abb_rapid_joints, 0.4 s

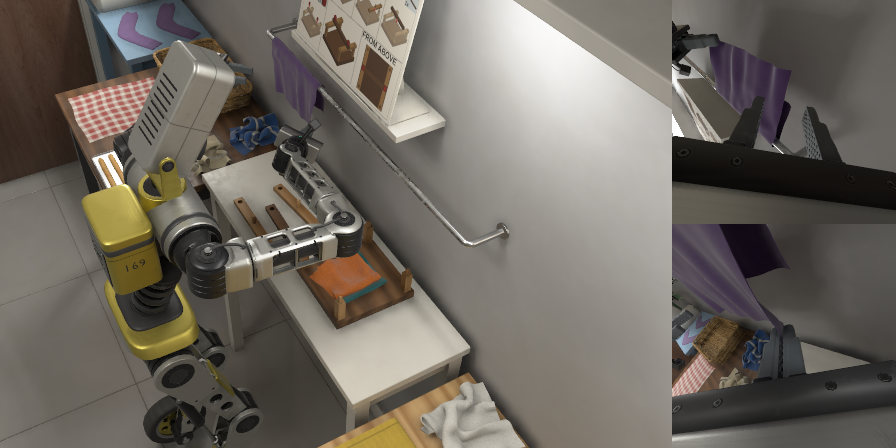R joints 87 8 -92 100 -159 47 93, 492 188 250, 64 70 -31, 63 -71 -31, 2. L joints 12 49 38 76 118 -86 -64, 447 483 268, 70 -71 0, 71 70 0, 44. Torso joints 437. Base. Camera -246 -1232 1485, 36 61 -70, 87 -49 1
T_ROB_R: MoveAbsJ [87.0,8.5,-91.6,100.2,-159.5,46.5,93.4], vmax, fine, tool0;
T_ROB_R: g_MoveTo 1.8;
T_ROB_L: MoveAbsJ [11.5,48.5,38.0,76.2,118.2,-85.8,-63.8], vmax, fine, tool0;
T_ROB_L: g_MoveTo 43.7;
Set_torso [436.5];
Set_base [0.0,0.0,0.0];

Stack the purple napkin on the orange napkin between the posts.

T_ROB_R: g_MoveTo 0.0;
T_ROB_L: MoveAbsJ [12.0,47.2,36.5,77.5,117.2,-84.2,-63.7], vmax, fine, tool0;
